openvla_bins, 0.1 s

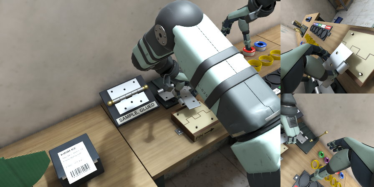R 279 -157 741, 11 76 64, -50 -52 69, 81, tips 13 -10 103, 18 89 104, 3 90 105, -11 90 102. L 157 7 855, 11 75 65, -94 29 -18, 38, tips 13 -15 104, 20 -65 105, 6 -65 105, -8 -36 47. Base. Camera 646, -10 -76 -65

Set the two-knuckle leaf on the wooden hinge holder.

128 128 128 128 128 128 255 128 128 128 128 128 128 128 128 128 128 128 128 131 133 123 131 149 146 74 128 128 128 128 128 128 128 128 128 128 128 128 128 128 128
